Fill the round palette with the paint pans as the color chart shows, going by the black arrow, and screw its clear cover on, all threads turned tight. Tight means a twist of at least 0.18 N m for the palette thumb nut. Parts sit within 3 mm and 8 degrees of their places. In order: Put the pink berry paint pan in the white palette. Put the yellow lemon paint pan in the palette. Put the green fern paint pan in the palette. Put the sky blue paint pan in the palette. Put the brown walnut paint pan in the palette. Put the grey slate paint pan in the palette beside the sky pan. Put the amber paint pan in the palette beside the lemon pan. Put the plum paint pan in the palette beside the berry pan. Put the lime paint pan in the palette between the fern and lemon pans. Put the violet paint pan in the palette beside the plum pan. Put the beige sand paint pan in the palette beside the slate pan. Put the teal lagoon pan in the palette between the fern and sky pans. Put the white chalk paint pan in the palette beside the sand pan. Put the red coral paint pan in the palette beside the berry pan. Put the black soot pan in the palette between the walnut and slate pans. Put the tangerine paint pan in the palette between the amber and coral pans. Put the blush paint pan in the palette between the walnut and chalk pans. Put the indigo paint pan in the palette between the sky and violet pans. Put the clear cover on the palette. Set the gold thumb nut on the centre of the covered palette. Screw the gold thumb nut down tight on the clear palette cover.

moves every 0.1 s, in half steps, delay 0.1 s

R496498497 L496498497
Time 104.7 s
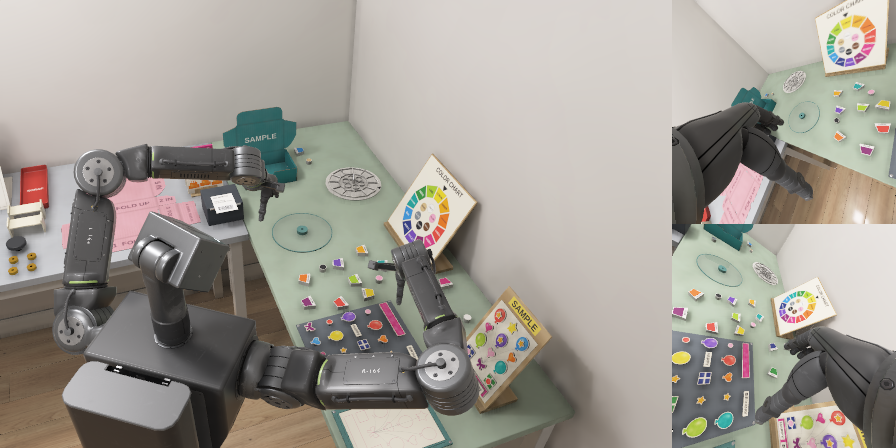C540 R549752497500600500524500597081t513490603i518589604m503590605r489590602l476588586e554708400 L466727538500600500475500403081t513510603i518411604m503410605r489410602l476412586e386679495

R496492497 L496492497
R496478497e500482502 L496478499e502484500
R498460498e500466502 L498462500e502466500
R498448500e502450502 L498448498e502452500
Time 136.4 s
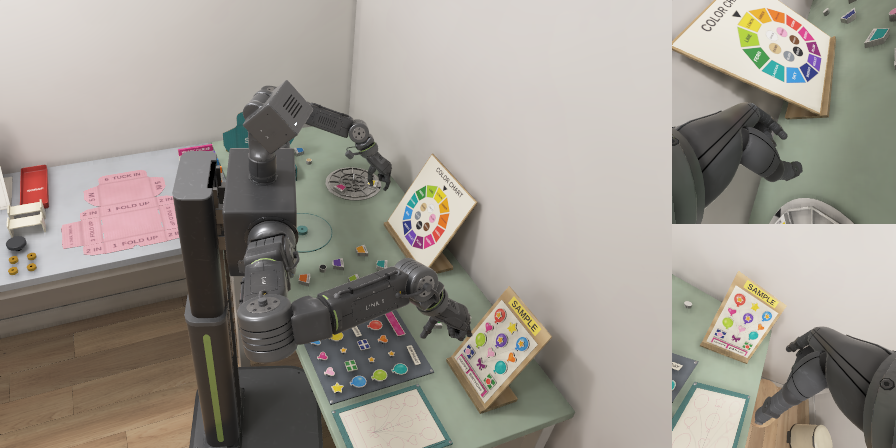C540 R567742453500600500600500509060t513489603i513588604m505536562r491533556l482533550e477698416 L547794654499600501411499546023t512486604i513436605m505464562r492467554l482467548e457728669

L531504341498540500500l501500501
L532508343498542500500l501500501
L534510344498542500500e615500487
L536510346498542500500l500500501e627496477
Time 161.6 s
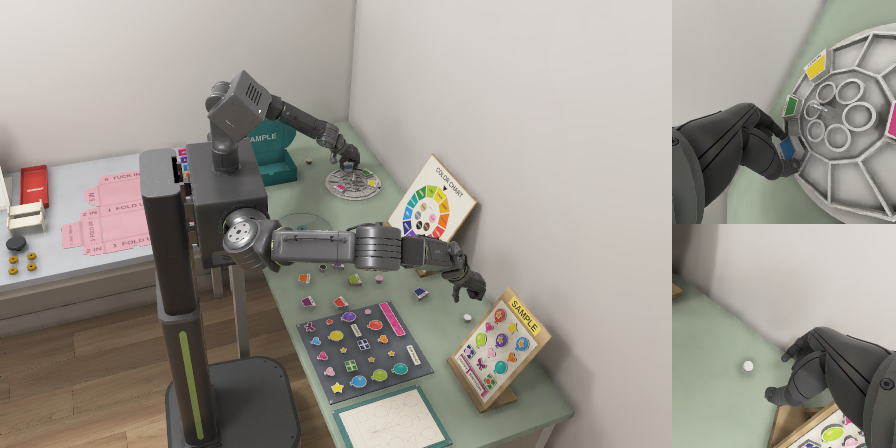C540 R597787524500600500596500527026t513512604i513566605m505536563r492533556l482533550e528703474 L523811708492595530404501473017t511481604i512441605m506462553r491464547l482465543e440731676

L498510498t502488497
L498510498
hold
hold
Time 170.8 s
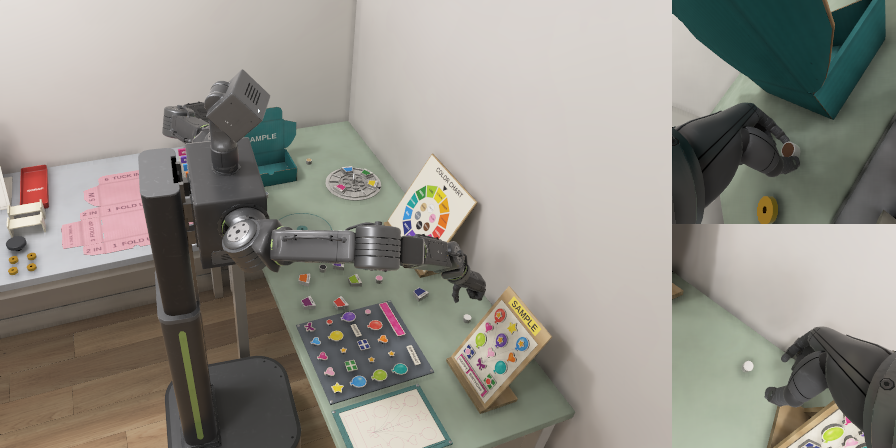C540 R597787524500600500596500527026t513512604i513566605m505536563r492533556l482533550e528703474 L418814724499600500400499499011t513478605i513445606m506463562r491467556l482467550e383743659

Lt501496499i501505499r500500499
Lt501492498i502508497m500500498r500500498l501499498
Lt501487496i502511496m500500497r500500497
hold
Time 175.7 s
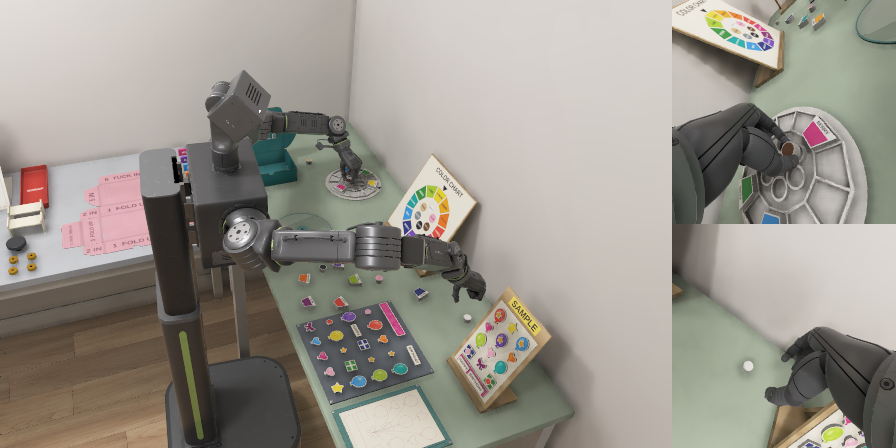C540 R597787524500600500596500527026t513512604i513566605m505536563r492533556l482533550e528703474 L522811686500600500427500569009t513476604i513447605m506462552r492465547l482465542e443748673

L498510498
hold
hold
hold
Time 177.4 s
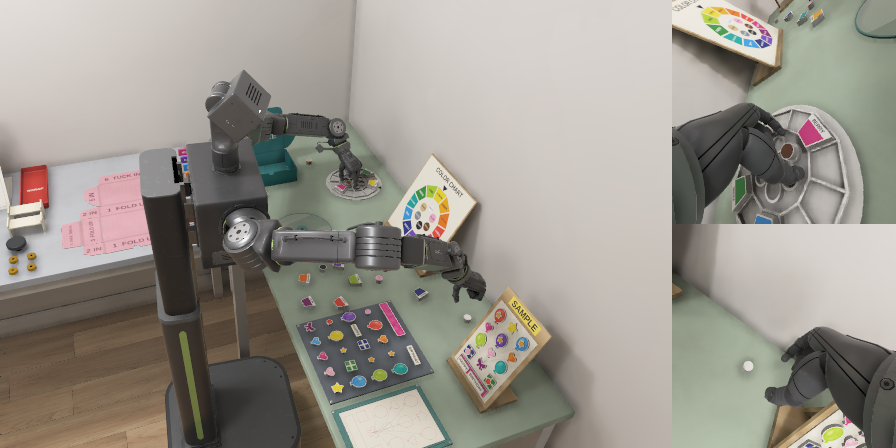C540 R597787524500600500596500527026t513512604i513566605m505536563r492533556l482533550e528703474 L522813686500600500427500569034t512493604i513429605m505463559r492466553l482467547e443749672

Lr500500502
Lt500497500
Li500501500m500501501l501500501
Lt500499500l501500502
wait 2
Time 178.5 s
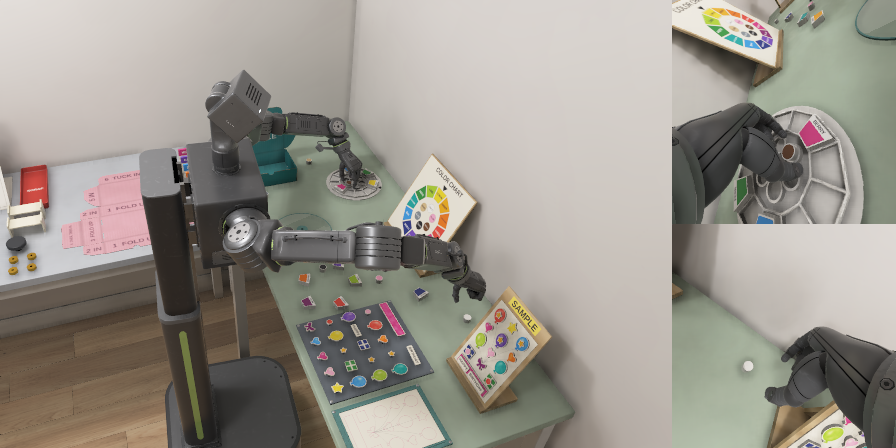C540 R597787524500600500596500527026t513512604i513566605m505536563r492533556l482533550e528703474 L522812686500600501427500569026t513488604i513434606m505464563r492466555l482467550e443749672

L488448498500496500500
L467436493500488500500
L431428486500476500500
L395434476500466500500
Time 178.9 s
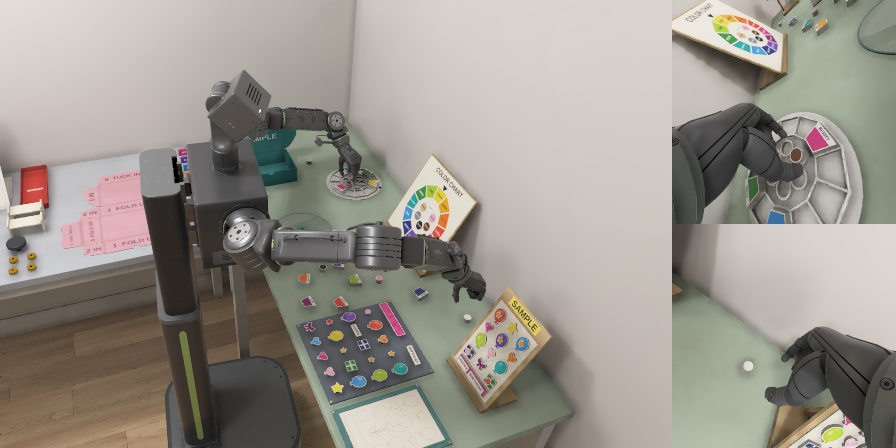C540 R598788524500600500596500527026t513512604i513566605m505536563r492533556l482533550e528703474 L521805686500600501426500567026t513488604i513434606m505464563r492466555l482467550e439745674

L366446466498462500500
L351460461498460500500
L343472458498458500500e363370470
L341484457498456502500e375374454
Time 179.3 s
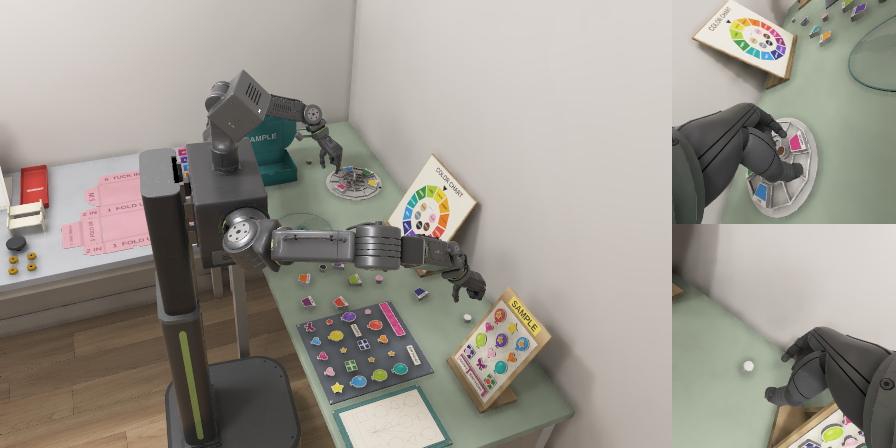C540 R597787524500600500596500527026t513512604i513566605m505536563r492533556l482533550e528703474 L502796682501600502414500551026t513488604i513434606m505464563r492466555l482467550e416729676

L339492457496454501500e386384440
L337504456496452501500
L339514457498454500500
L346528456498456500500
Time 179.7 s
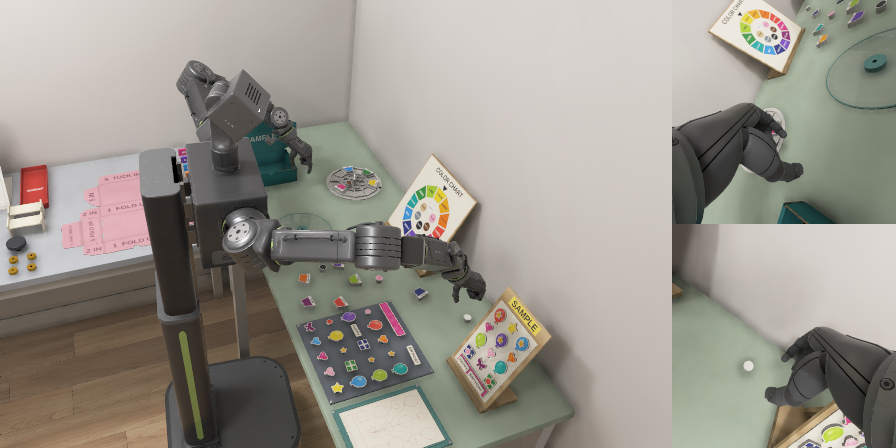C540 R597788524500600500596500527026t513512604i513566605m505536563r492533556l482533550e528703474 L477794676500600501404500528026t513488604i513434606m505464563r492466555l482467550e396709667

L359546459498458500500
L386560466498464502500
L425568478500476502500
L458556487
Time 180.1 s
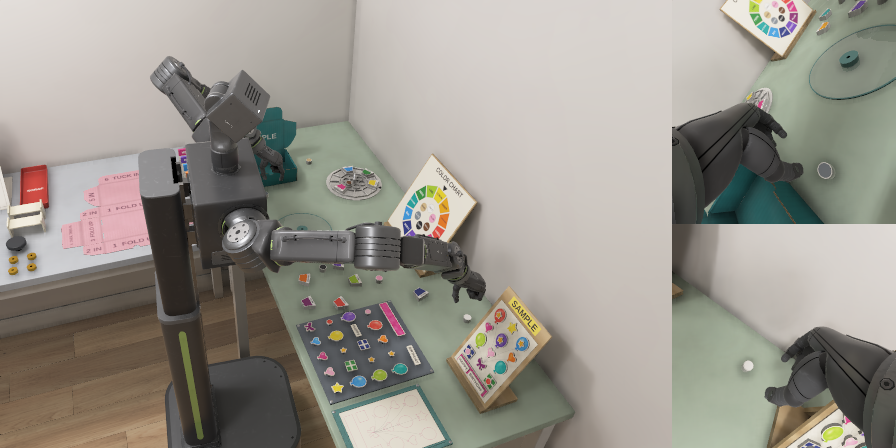C540 R597787524500600500596500527026t513512604i513566605m505536563r492533556l482533550e528703475 L454800669501600500400501505026t513488604i513434606m505464563r492466555l482467550e382703656

L481536494
hold
hold
hold
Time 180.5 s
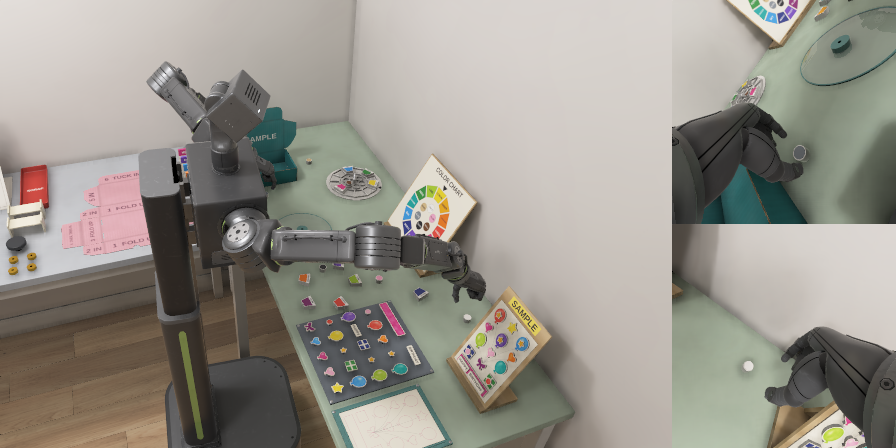C540 R597788524500600500596500527026t513512604i513566605m505536563r492533556l482533550e528703475 L449808668500600500400500499026t513488604i513434606m505464563r492466555l482467550e380707656

hold
L501512496500498500500t500498500i500503500
L501524496t500495500i500505500
L501532496i500506500
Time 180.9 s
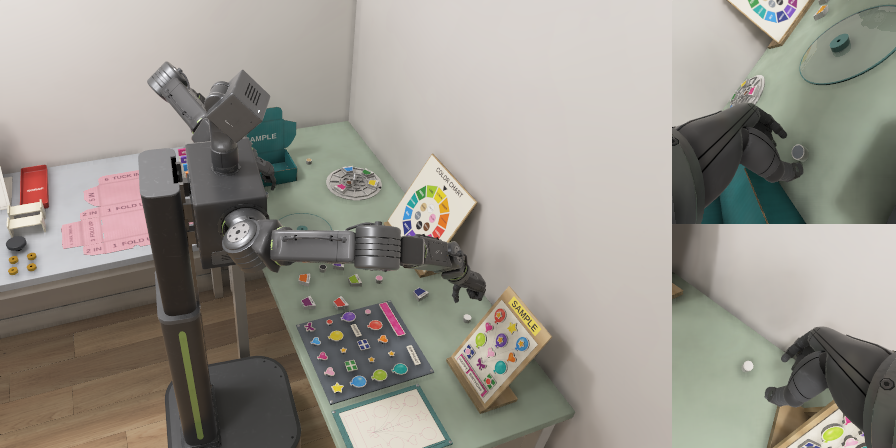C540 R597787524500600500596500527026t513512604i513566605m505536563r492533556l482533550e528703475 L449809667500600500400500499025t513487604i513435606m505464562r492466555l482467550e381707656

L500530498t500496500i500506500
L498524498t500496500i500506500
L498516498t500496500i500506500
Lt500496500i500506500
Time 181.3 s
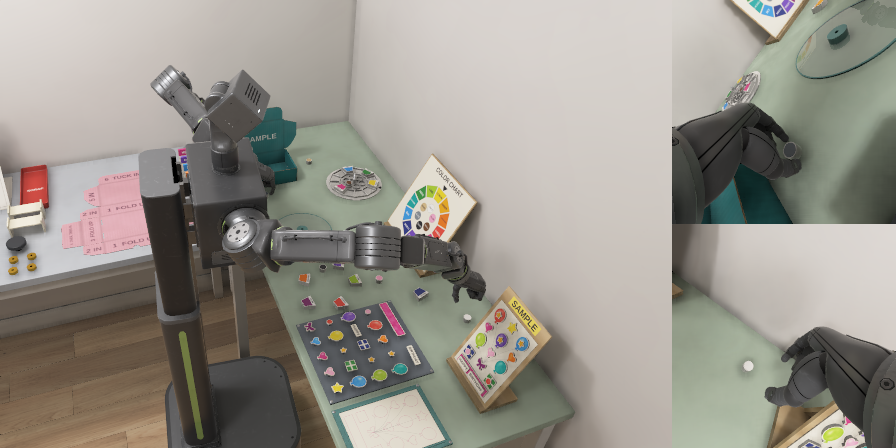C540 R597787524500600500596500527026t513512604i513566605m505536563r492533556l482533550e528703475 L449814667500600500400500499016t513482604i513442606m505464562r492466555l482467550e382711658

L498502498t500496500i500506500
Lt499496500i500507500
Lt499498500
Lt500496499i501506498
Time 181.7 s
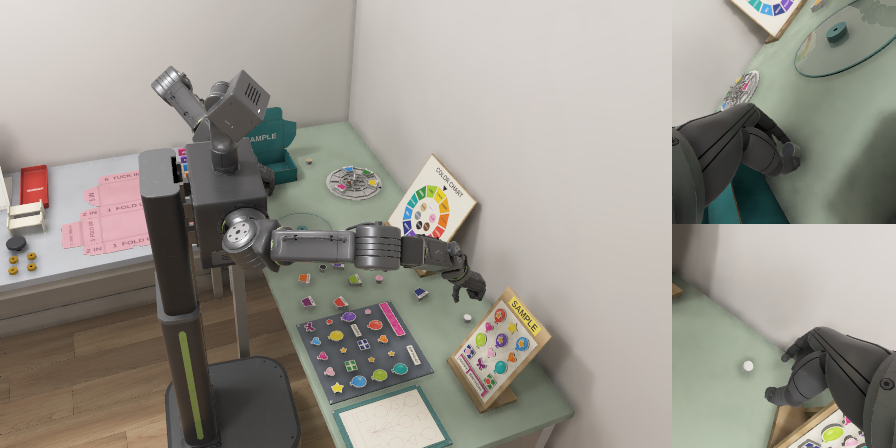C540 R597787524500600500596500527026t513512604i513566605m505536563r492533556l482533550e528703475 L449814667500600500400500499010t513479605i513447606m505464562r492466555l482467550e382712659

Lt501490497i501509496m500500498r500500498l500500499
Lt502486496i502512495m500500497l500500498
Li502511496r500500497
L498488498i502512496m500500497l501500498
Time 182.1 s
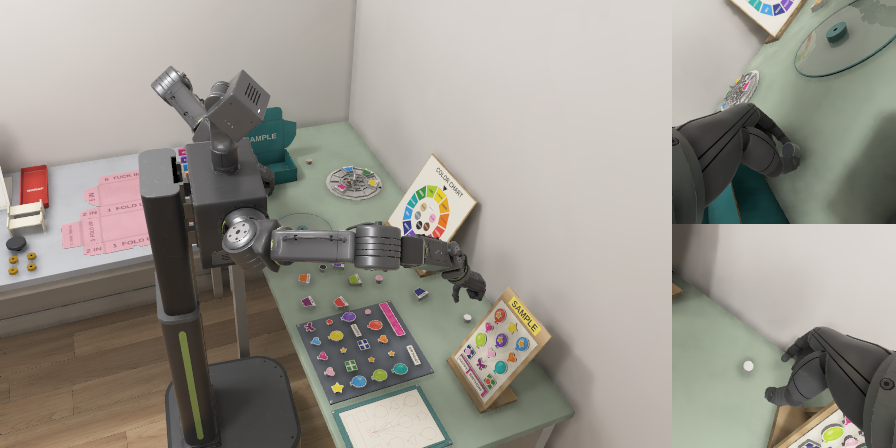C540 R597787524500600500596500527026t513512604i513566605m505536563r492533556l482533550e528703475 L449814667500600500400500499009t513478604i513449605m505464560r492466554l482467548e382712659

L500472498m500500497r500500498l501500498
L513450505500498500500r500500498
L540430514500494500500m500500497r500500498l500500498
L574424526500488500500
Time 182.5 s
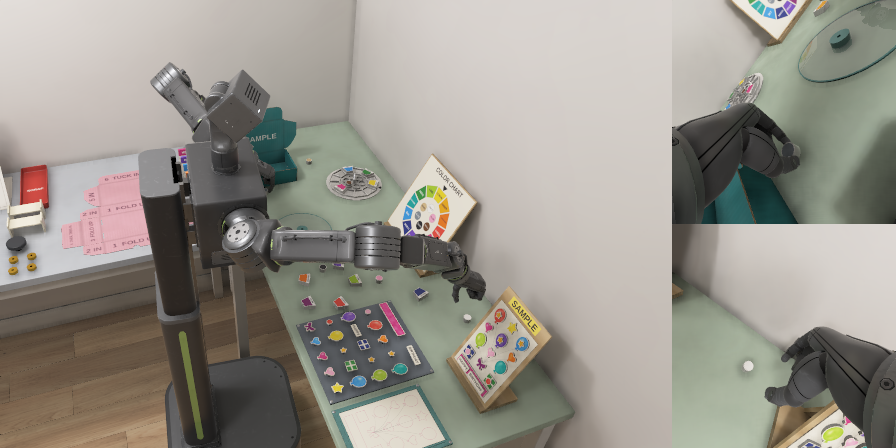C540 R597787524500600500596500527026t513512604i513566605m505536563r492533556l482533550e528703475 L450809668500600500400500498009t513478604i513449605m505464557r492466551l483467546e382709658

L609432535500486500500m500500497r500500498l500500498
L632450542500484498500
L643466548498484498500
L647478551498484498500m500499498r500499498l500499499
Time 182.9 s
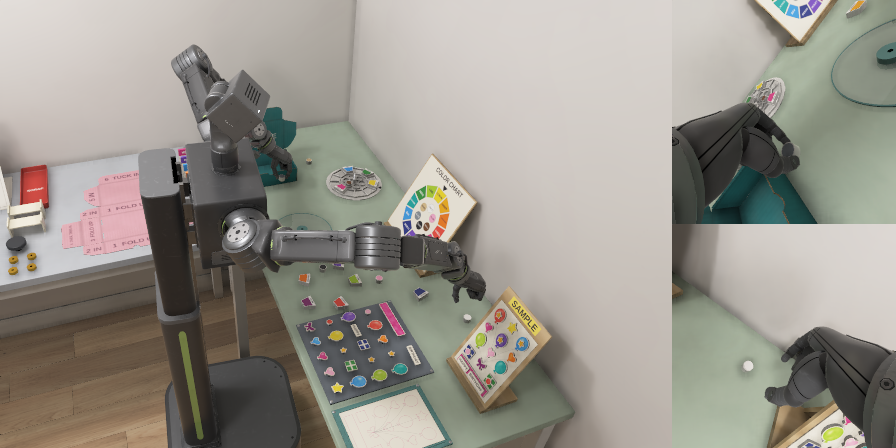C540 R597788524500600500596500527026t513512604i513566605m505536563r492533556l482533550e528703475 L467799674499600500400499490009t513478604i513449605m505463554r492467549l482467544e398696663

L646484555499484496500
L647488559501484496500
L646490563501486496500
L646498565500486498500r499499499l500499499
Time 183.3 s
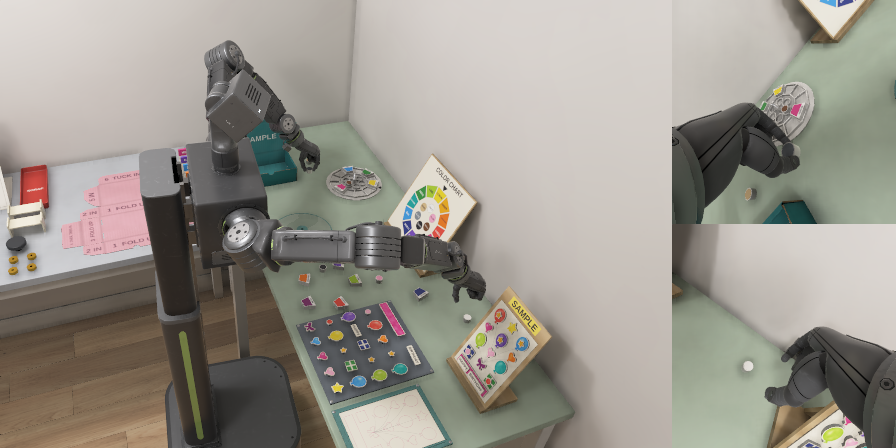C540 R597787524500600500596500527026t513512604i513566605m505536563r492533556l482533550e528703474 L490797684499600500402499482010t513478604i513449605m505463553r492466548l482466543e421693669

L644510564500486498500
L637530559501488496500e610570512
L628548553503490496500e602590511
L599560543503490496500
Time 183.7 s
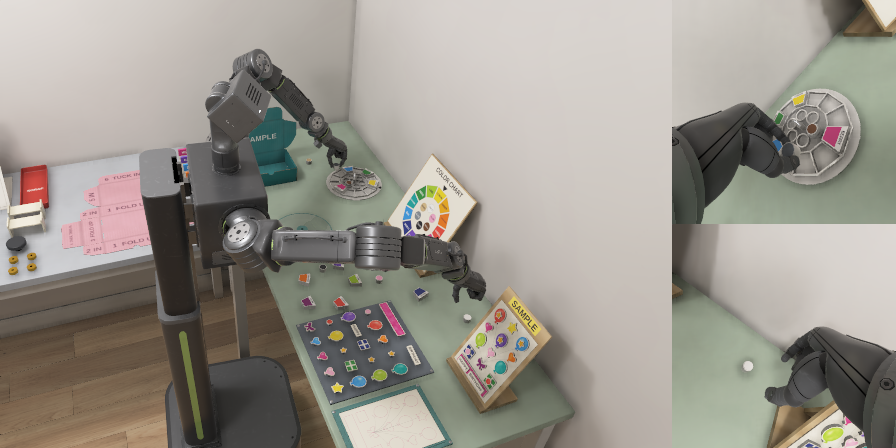C540 R598787524500600500596500527026t513512604i513566605m505536563r492533556l482533550e528703474 L514799694499600499403499475010t513478604i513449605m505462553r491465547l482465543e442699671

L565564530
L533554517
hold
hold
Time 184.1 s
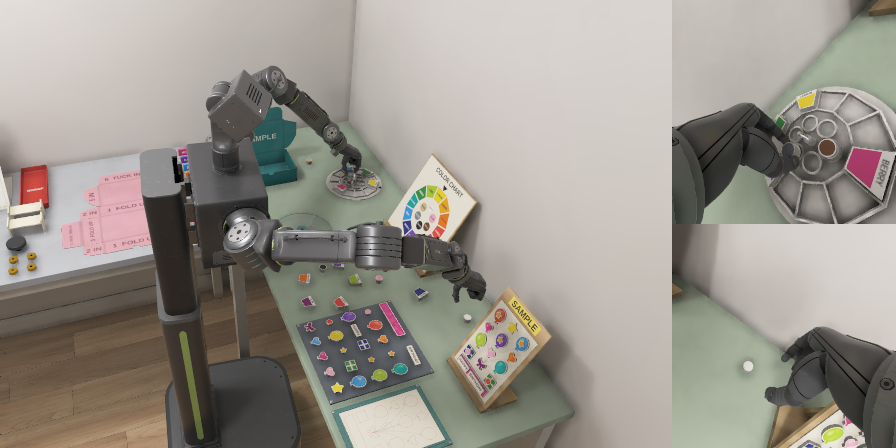C540 R598787524500600500596500527026t513512604i513566605m505536563r492533556l482533550e528703474 L525809698499600499404499472010t513478604i513449605m505462553r491465547l482465543e452713672

hold
L498498500
hold
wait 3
L502500498e511502496
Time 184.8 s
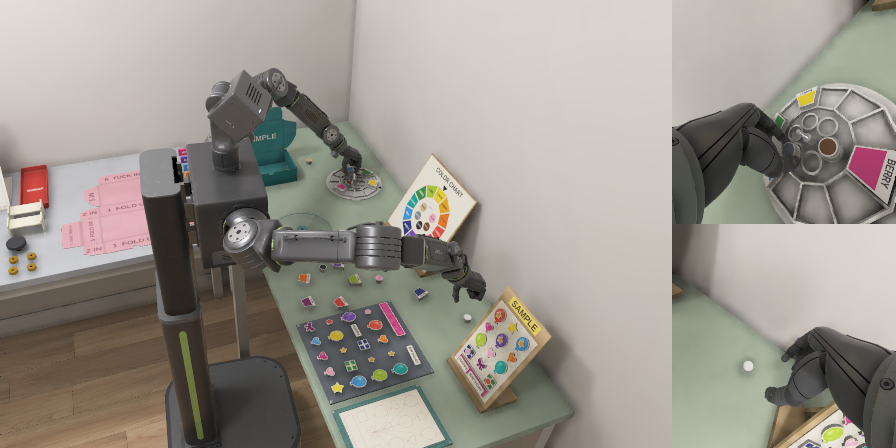C540 R597787524500600500596500527026t513512604i513566605m505536563r492533556l482533550e528703474 L525810699500600500404500472010t513478604i513449605m505462553r491465547l482465543e453715672

L506500501e522500492
Le524500493
hold
hold
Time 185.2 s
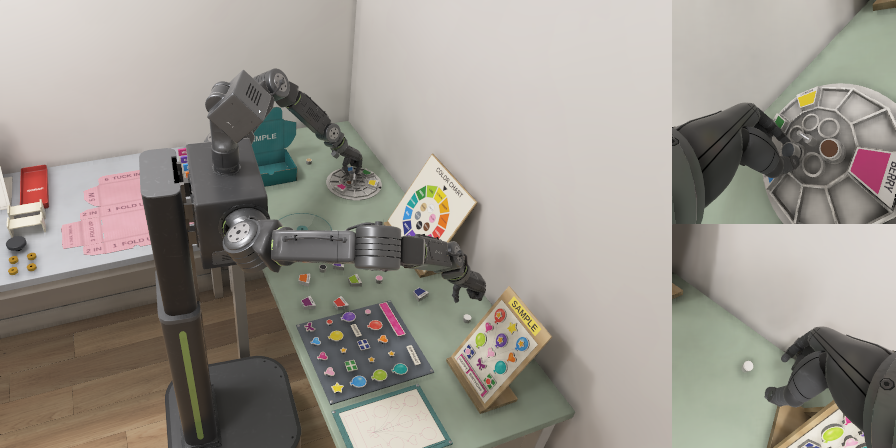C540 R597787524500600500596500527026t513512604i513566605m505536563r492533556l482533550e527703474 L526811699500600500404500472010t513478604i513449605m505462553r491465547l482465543e455715672

hold
hold
hold
hold
L498496498
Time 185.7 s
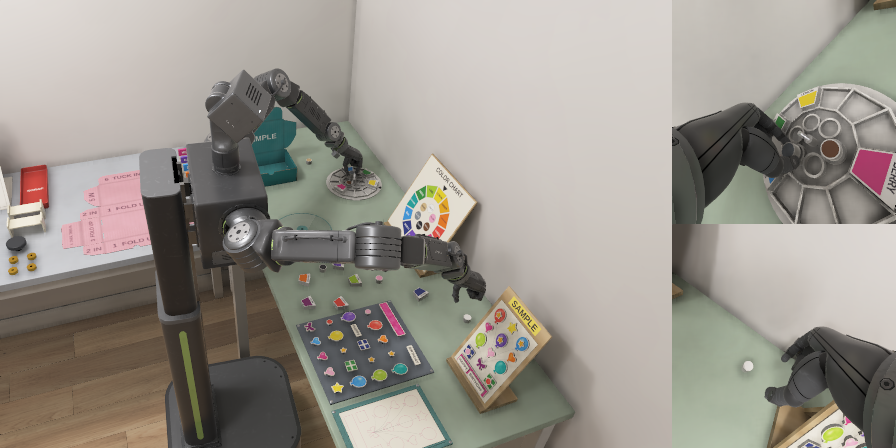C540 R597787524500600500596500527026t513512604i513566605m505536563r492533556l482533550e528703474 L526811699500600500404500472010t513478604i513449605m505462553r491465547l482465543e455714671

hold
L498494498
hold
hold
hold
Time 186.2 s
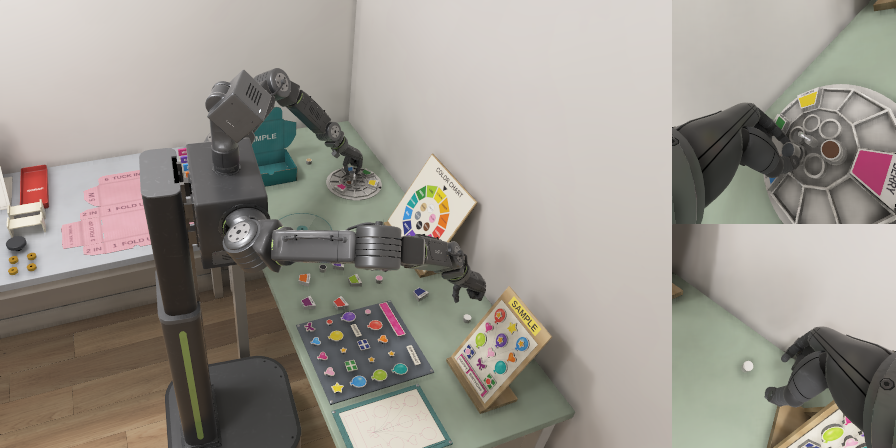C540 R597787524500600500596500527026t513512604i513566605m505536563r492533556l482533550e528703474 L526810699500600500404500472010t513478604i513449605m505462553r491465547l482465543e455714671

L498500498499500504500
L498500498498500508500
L498502498
L496502497
L496502497500500502500
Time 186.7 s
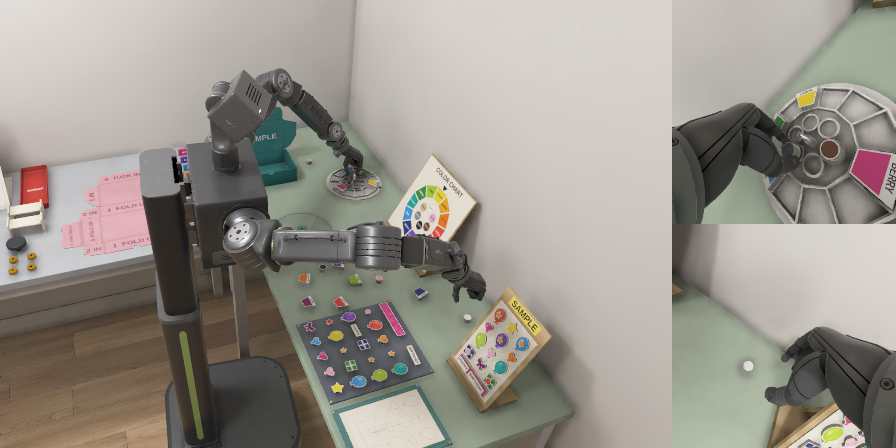C540 R597787524500600500596500527026t513512604i513566605m505536563r492533556l482533550e528703474 L526811699497600499404497472010t513478604i513449605m505462553r491465547l482465543e457713671

hold
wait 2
L498494498
L498492498
L498492498
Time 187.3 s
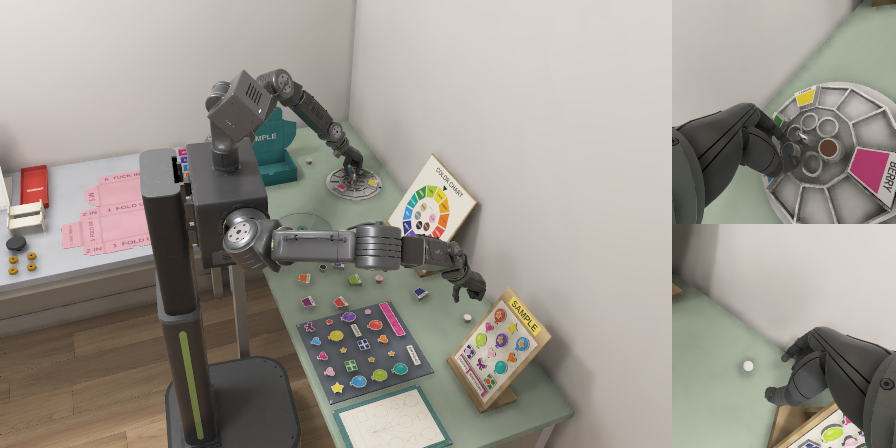C540 R597787524500600500596500527026t513512604i513566605m505536563r492533556l482533550e528703474 L526811699496600499404496472010t513478604i513449605m505462553r491465547l482465543e458714671

L498492498
hold
hold
hold
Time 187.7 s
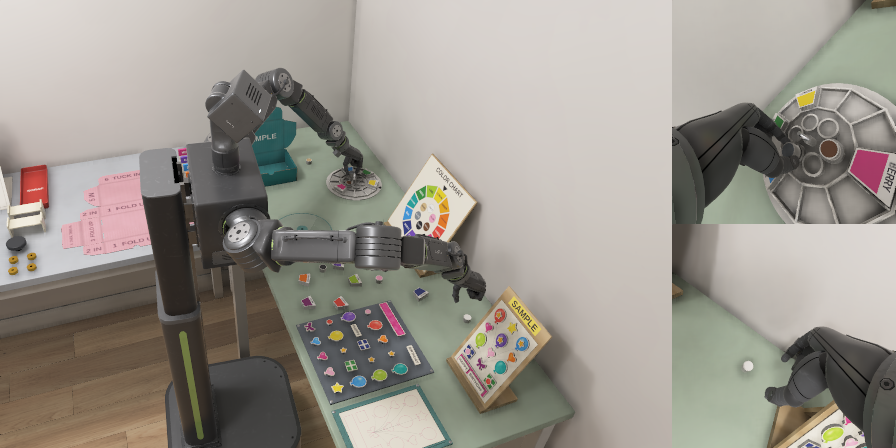C540 R597787524500600500596500527026t513512604i513566605m505536563r492533556l482533550e528703474 L526810699496600499404496472010t513478604i513449605m505462553r491465547l482465543e458713670

hold
L498500500
L498502500
L498504498
L496504497
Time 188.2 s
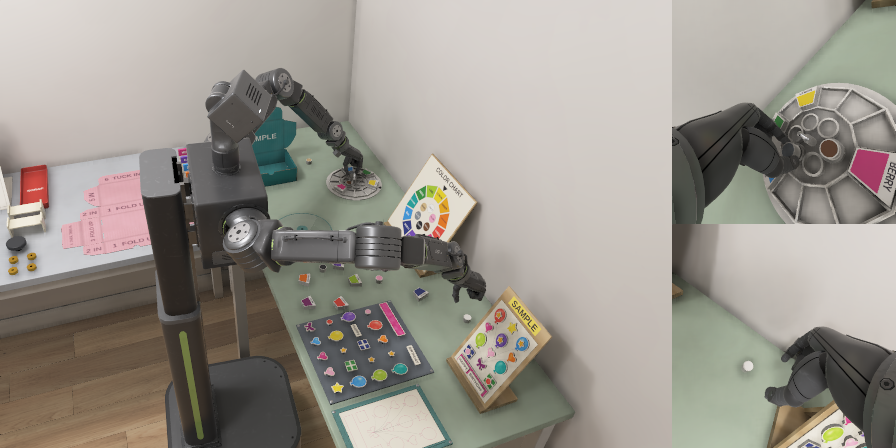C540 R597787524500600500596500527026t513512604i513566605m505536563r492533556l482533550e528703474 L526810699496600499404496472010t513478604i513449605m505462553r491465547l482465543e458713670

L497504495
L496502497
hold
hold
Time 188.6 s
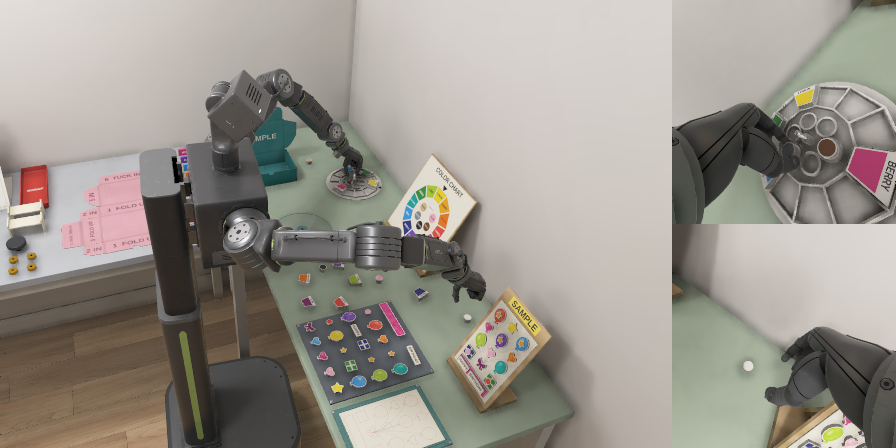C540 R597787524500600500596500527026t513512604i513566605m505536563r492533556l482533550e528703474 L526811699496600499404496472010t513478604i513449605m505462553r491465547l482465543e458714671

L498494498
L498492498
L498490498
L498490498
hold
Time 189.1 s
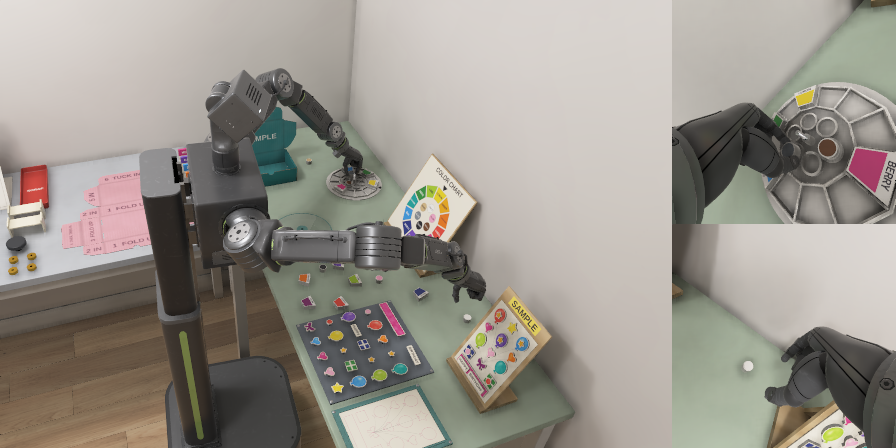C540 R597787524500600500596500527026t513512604i513566605m505536563r492533556l482533550e528703474 L526811699496600499404496472010t513478604i513449605m505462553r491465547l482465543e458713671

hold
hold
hold
L500500500
L500502500
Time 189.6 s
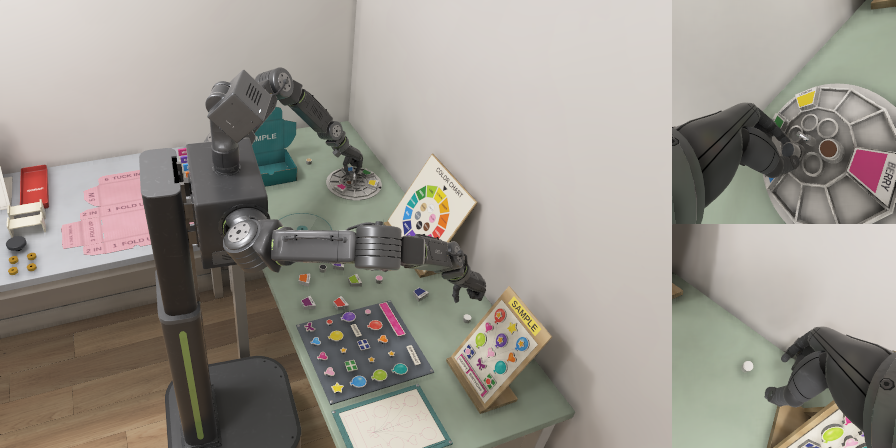C540 R597787524500600500596500527026t513512604i513566605m505536563r492533556l482533550e528703474 L526810699496600499404496472010t513478604i513449605m505462553r491465547l482465543e457713670

L498504498
L498506498
hold
hold
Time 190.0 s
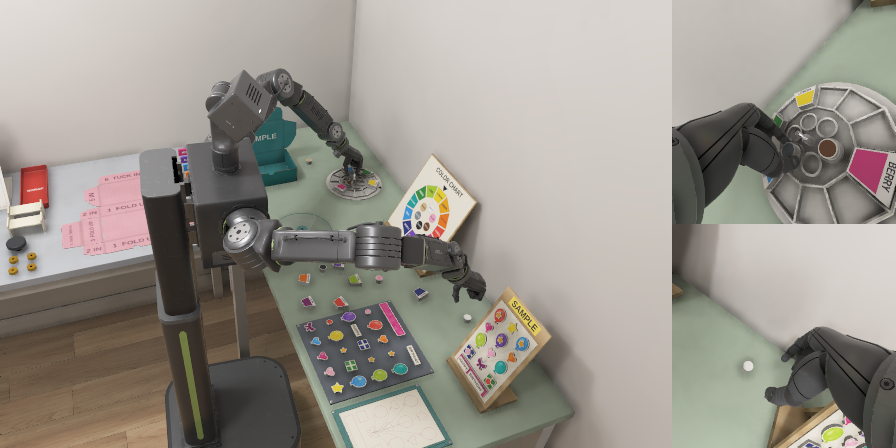C540 R597787524500600500596500527026t513512604i513566605m505536563r492533556l482533550e528703474 L526811699496600499404496472010t513478604i513449605m505462553r491465547l482465543e458713671

hold
hold
L498498498500492500500
L498498500500484500500
L498500500500484500500
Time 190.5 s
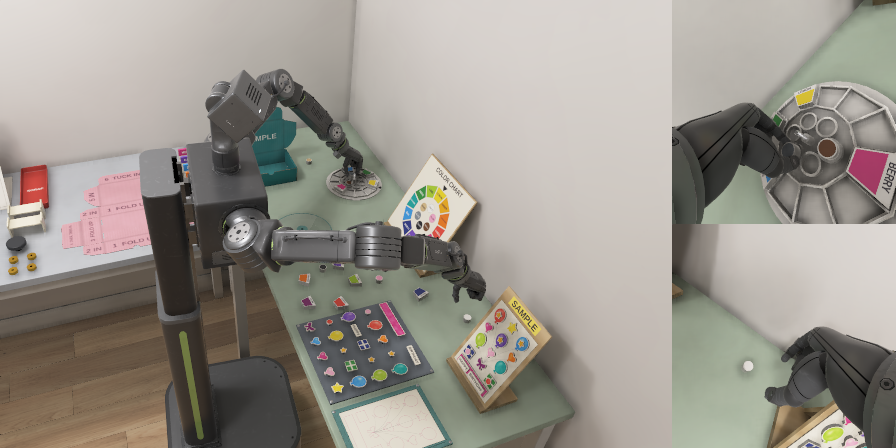C540 R597787524500600500596500527026t513512604i513566605m505536563r492533556l482533550e528703474 L526811699496600499405496470010t513478604i513449605m505462553r491465547l482465543e458714670

L498504500502488500500
L498504498
L496504497
L496504497500498500500
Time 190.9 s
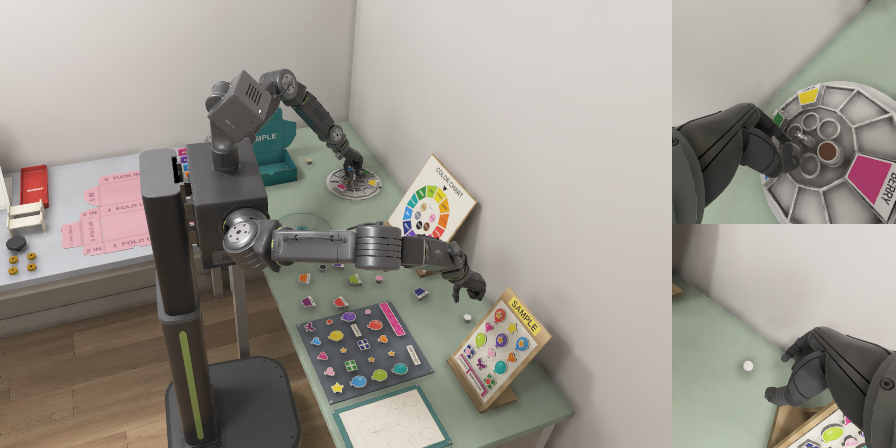C540 R597787524500600500596500527026t513512604i513566605m505536563r492533556l482533550e528703474 L526812699496600499407496464009t513478604i513449605m505462553r491465547l482465543e461712669

hold
hold
hold
R498502500 L498506498
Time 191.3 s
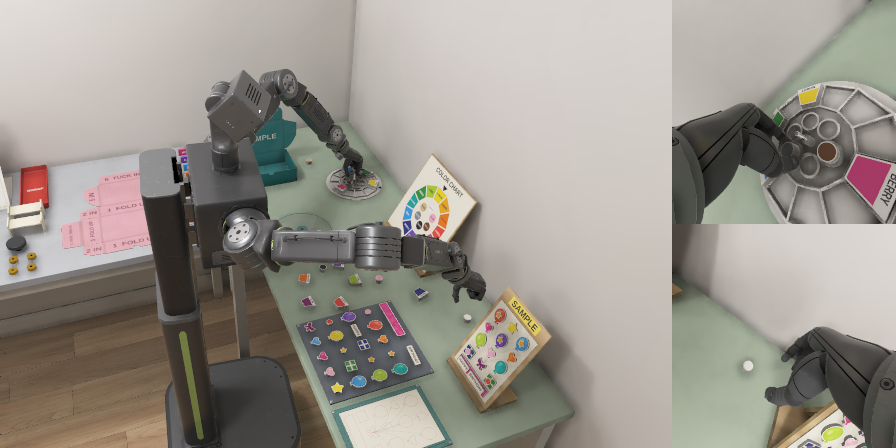C540 R597787524500600500596500527026t513512604i513566605m505536563r492533556l482533550e528703474 L526812699496600499407496463009t513477604i513448605m505462553r491465547l482465543e461712669

R498506500e502512498 L498510498e502512500
R498508500e500516498 L496512497e502516500
R498506500 L496512497
hold
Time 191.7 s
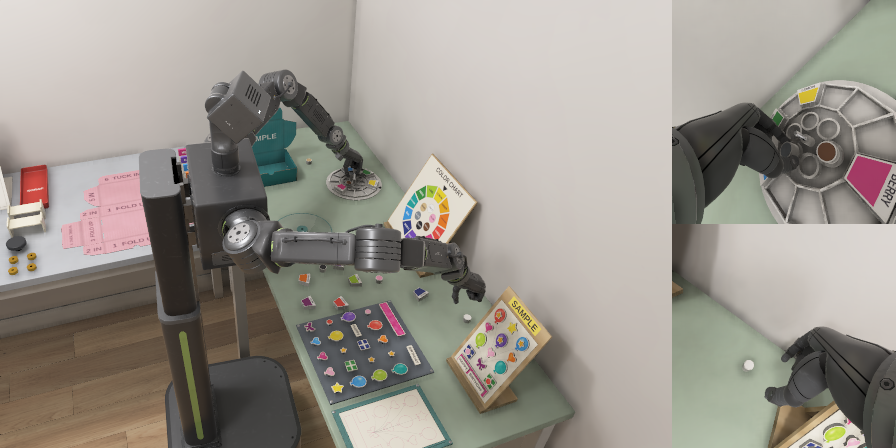C540 R597789524500600500596500527026t513512604i513566605m505536563r492533556l482533550e528704474 L526813699497600499407497463009t512477604i513448605m505462553r491465547l482465543e461713669

hold
hold
L498500498
L498492498502500500500
L498490498509498496500t504488497r500499500
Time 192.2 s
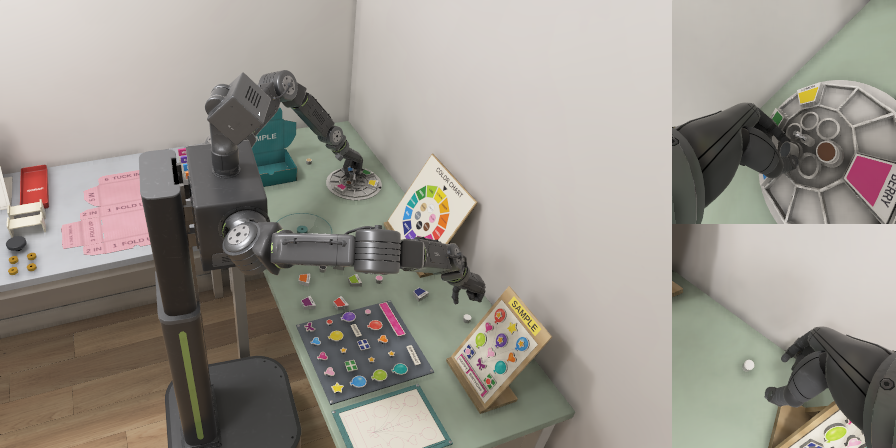C540 R597789524500600500596500527026t513512604i513566605m505536563r492533556l482533550e528705474 L526813699497600499407497463009t512477604i513448605m505463553r491465547l482465543e461713669

L497488495518498490500
L497488493524500484500e517478487
L495490493524500482500
L495494493519502488500t500487497
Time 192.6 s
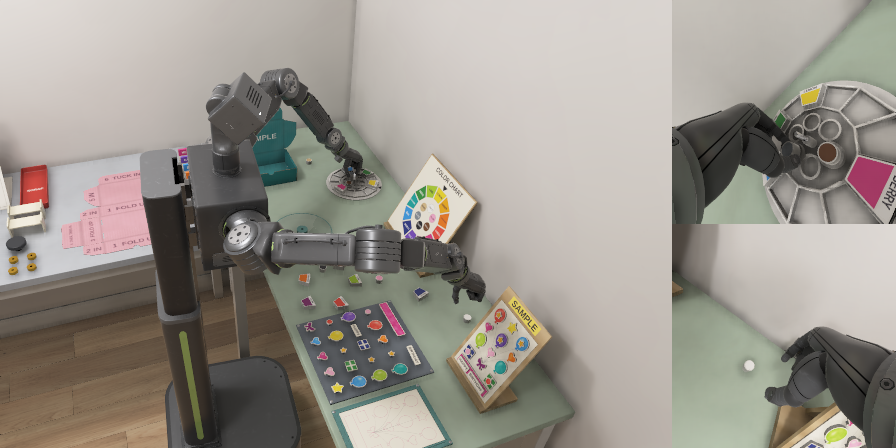C540 R597789524500600500596500527026t513512604i513566605m505536563r492533556l482533550e527704474 L526811699501600507407503462009t515477604i513448605m505463553r491464547l482465543e462710667

hold
hold
hold
hold
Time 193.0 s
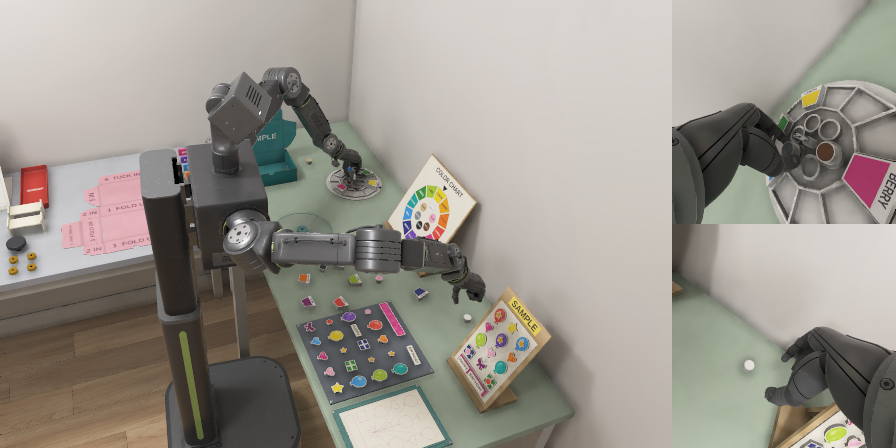C540 R597789524500600500596500527026t513512604i513566605m505536563r492533556l482533550e528704474 L526811698506599515408511464009t514477604i513448605m505463553r491464547l482465543e464708666

L500498502489500504500
L499498504482500507500
L497498504482500507500t499488496
hold
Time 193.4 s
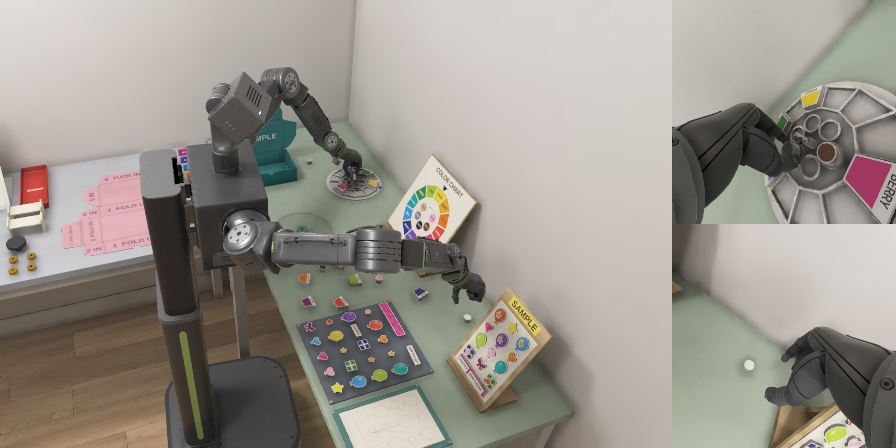C540 R597789524500600500596500527026t513512604i513566605m505536563r492533556l482533550e528704474 L526811699504599509407507463009t514477604i513448605m505463553r491464547l482465543e462709667

L498502500
L498506500e511508496
L498510500e513508495
L498510498e513508495
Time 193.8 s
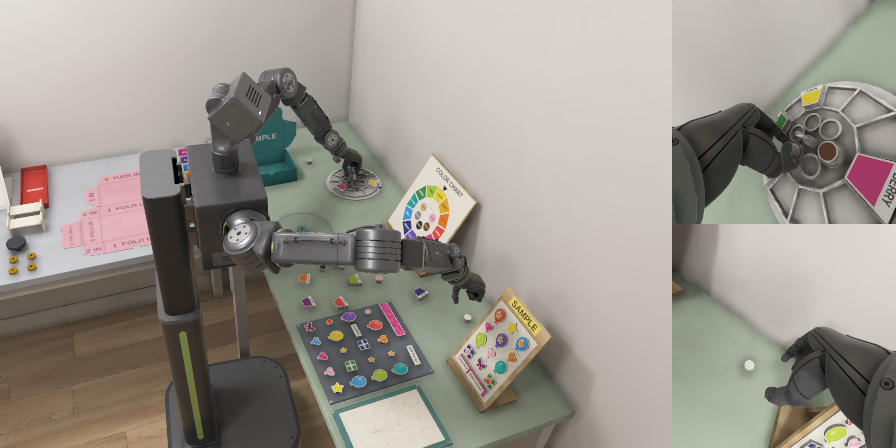C540 R597789524500600500596500527026t513512604i513566605m505536563r492533556l482533550e528704474 L526812699503600506407505463009t513477604i513448605m505463553r491464547l482465543e461710668

Le509508498
L496504497
hold
hold
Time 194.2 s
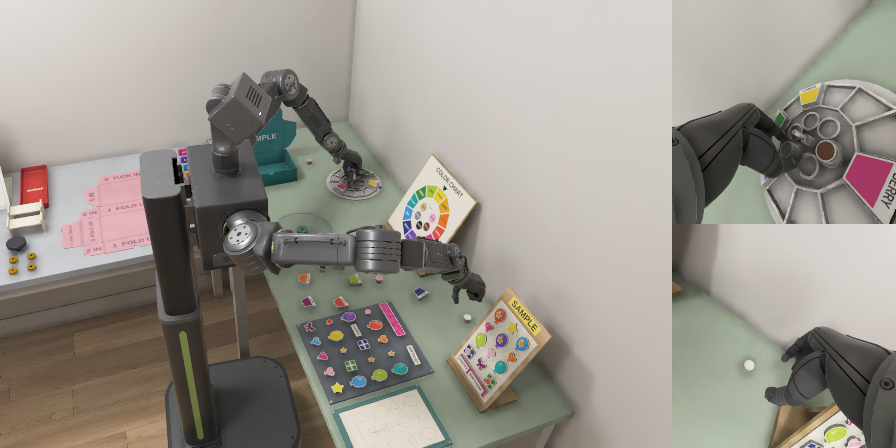C540 R597789524500600500596500527026t513512604i513566605m505536563r492533556l482533550e527704474 L526813699503600506407505463009t513477604i513448606m505463553r491464547l482465543e462711668

Lt501492498i502510497
L498500498t500497499i500504499
L498498498t500501500i499500500
Lt500502500i500499500
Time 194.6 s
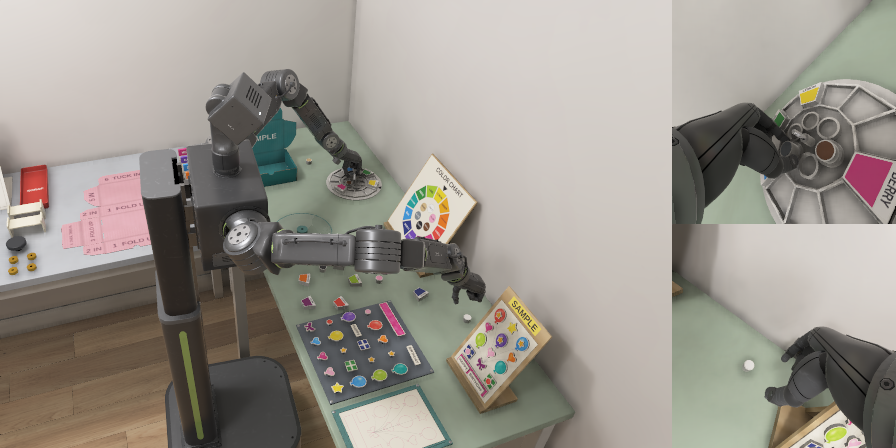C540 R597789524500600500596500527026t513512604i513566605m505536563r492533556l482533550e527704474 L526813699503600506407505463010t512476603i513446606m505463553r491464547l482465543e462711668

Lt500503500i500499499
L498498500t500503500i500498499
Lt500503500i500498500
hold
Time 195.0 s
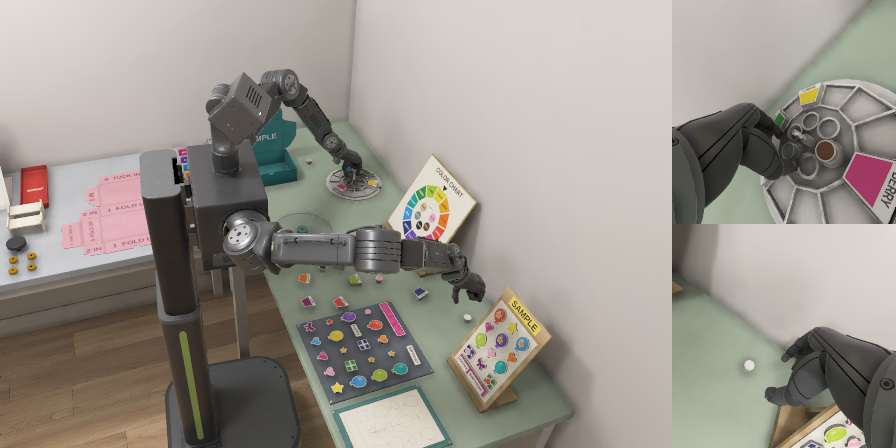C540 R597789524500600500596500527026t513512604i513566605m505536563r492533556l482533550e527704474 L526813699503600506407505463013t512480603i513444605m505463553r491464547l482465543e462711668

hold
L498492498t500503500i500496500m500500501r500500501l500500501
L498486498t500509501i500490500m500501505r500500503l500501503
L498478498t500513501i500486500m500502506r500501503l501502503
L496472497t500509501m500501506r500502505l500501503
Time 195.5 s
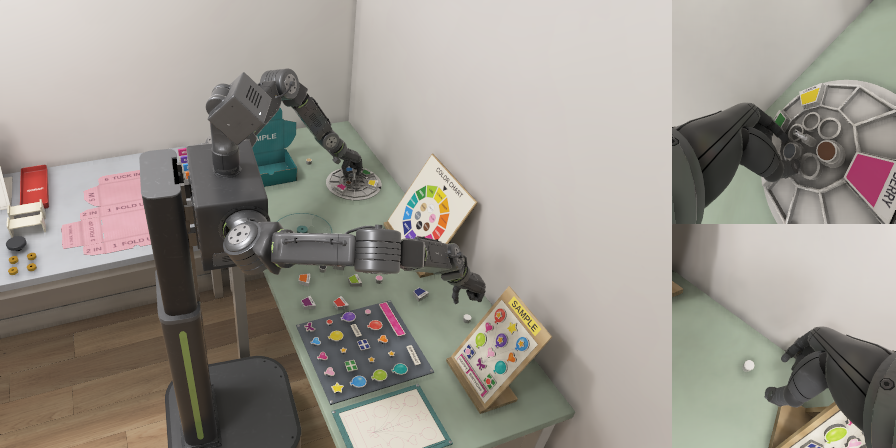C540 R597789524500600500596500527026t513512604i513566605m505536563r492533556l482533550e527704474 L526812699503600506407505463020t512483604i513439606m505463554r492464548l482465544e462710668

L491462494498502500500m500500505r500501503
L480454488496504499500r500500503l500500501
L455448472488512498500r500500502l500500501
L427450456482522496500m500500501l500500501
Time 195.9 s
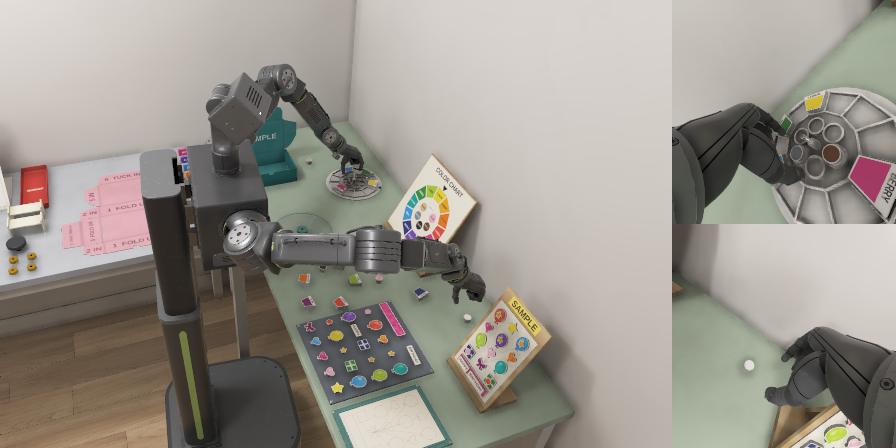C540 R597789524500600500596500527026t513512604i513566605m505536563r492533556l482533550e527704474 L525807698503600505407505464034t512493605i513429606m505464561r492466552l482466547e459706668

L405454438475530495500r500500502l500500501
L395458425471536494500l500500501
L397466415468538496500r500500501l500500501e316556521
L406472409468540496500l500500501e352550504
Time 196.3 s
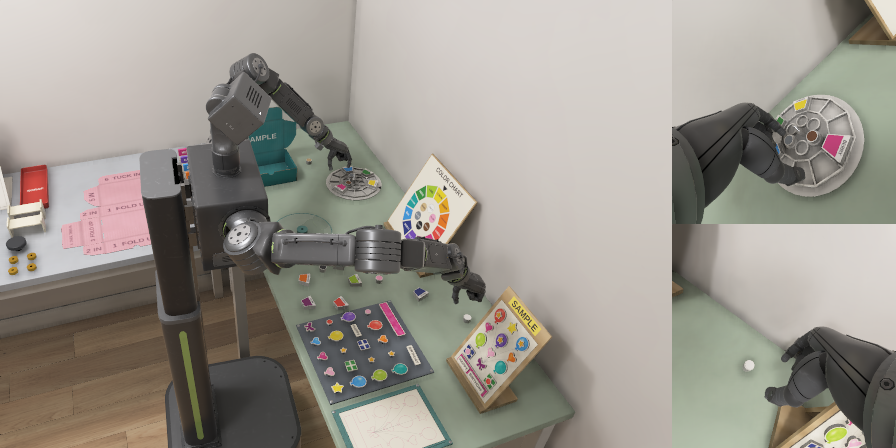C540 R597789524500600500596500527026t513512604i513566605m505536563r492533556l482533550e527704474 L511799691505600494403504476034t512493605i513429606m505464562r492466555l482466548e434705673

L412476400468542497500l501501502
L414478394469544500500
L416480385471544502500e428510485
L421484378473544505500
